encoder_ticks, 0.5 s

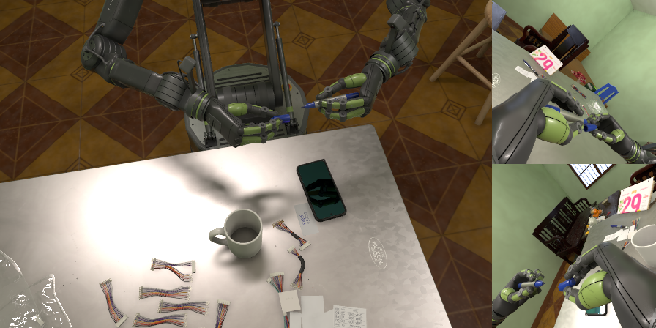R joints 50 34 -46 94 -96 29 -122, 580 -12 946, -3 98 -17, 100 3 0, 8, tips 15 33 124, 24 57 126, 6 55 126, -10 41 60, -21 40 54. L joints 44 43 -36 97 98 -31 49, 571 96 971, 1 -99 -10, -100 -1 -1, 6, tips 15 -36 124, 24 -56 125, 6 -58 125, -10 -43 56, -22 -42 51. Torso joints 289. Camera 1113 -129 1689, -51 5 -86, 16 99 -4
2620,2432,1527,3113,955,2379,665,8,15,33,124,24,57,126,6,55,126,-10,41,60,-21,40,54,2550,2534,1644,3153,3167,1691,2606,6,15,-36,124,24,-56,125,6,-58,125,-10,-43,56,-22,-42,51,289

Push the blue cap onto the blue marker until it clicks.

2534,2367,1590,3106,1083,2286,566,0,16,39,123,23,53,125,6,53,125,-10,41,60,-20,40,55,2551,2534,1644,3152,3167,1691,2607,0,15,-46,121,23,-52,124,5,-53,122,-10,-43,56,-21,-42,51,289
